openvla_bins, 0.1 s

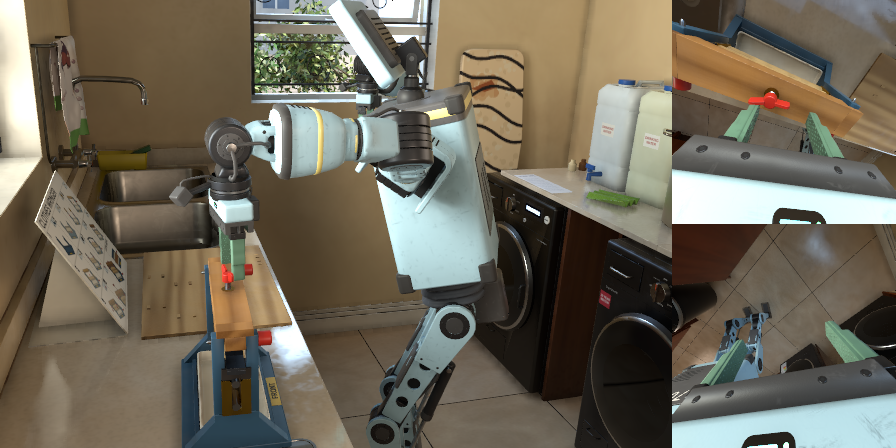R 96 -301 2106, -2 95 31, 25 -30 92, 110. L -174 68 1095, -2 94 33, -39 -31 87, 65. Base. Camera 666, 3 -95 -31

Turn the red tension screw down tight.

128 128 128 128 128 128 255 118 126 128 128 128 128 152 128 128 128
